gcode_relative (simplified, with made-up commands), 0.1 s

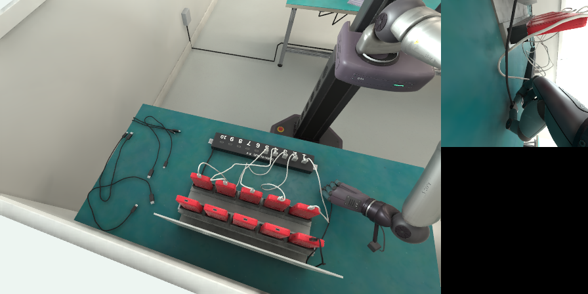R 497 -23 5, -64 -10 -76, 6 -99 8, 5, tips 17 32 106, 18 59 108, 7 45 64, -10 41 58, -21 41 53. Base. Camera 792 -314 754, -42 -18 -89, -29 96 -6

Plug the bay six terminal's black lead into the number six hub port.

G91 G1 X0.0 Y0.7 Z7.6 A0.0 B0.0 C0.0 S0.7
M100 (index) 0.1 1.7 0.9
M100 (middle) 0.0 -1.1 1.0
M100 (ring) 0.0 -1.0 0.9
